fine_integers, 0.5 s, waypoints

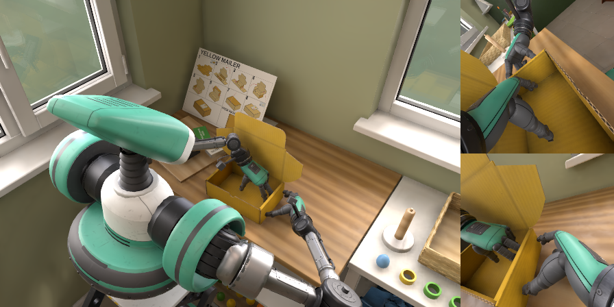R 492 -121 839, 2 84 -54, 100 -2 0, 96, tips 13 -12 122, 24 105 124, 6 106 126, -10 40 66, -22 39 60. L 488 -27 824, -1 -1 -100, -4 100 -1, 96, tips 15 12 123, 24 -106 124, 6 -107 125, -10 -40 66, -21 -39 60. Base. Camera -303 -543 1886, 58 46 -67, 62 -79 -1
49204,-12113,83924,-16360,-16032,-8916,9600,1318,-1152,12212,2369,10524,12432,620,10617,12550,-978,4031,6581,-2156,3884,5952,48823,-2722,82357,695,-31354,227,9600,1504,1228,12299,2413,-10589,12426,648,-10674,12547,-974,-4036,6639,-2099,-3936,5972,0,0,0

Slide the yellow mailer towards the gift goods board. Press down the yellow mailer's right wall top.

49020,-11329,83862,-16227,-16078,-8896,8693,1928,-813,12273,2669,9224,12732,643,10652,12476,-983,4039,6508,-2136,3885,5955,48784,-3249,82595,587,-31357,251,9600,1475,1167,12359,2419,-10607,12439,627,-12479,11935,-980,-4041,6574,-2069,-3938,5973,1346,1788,23
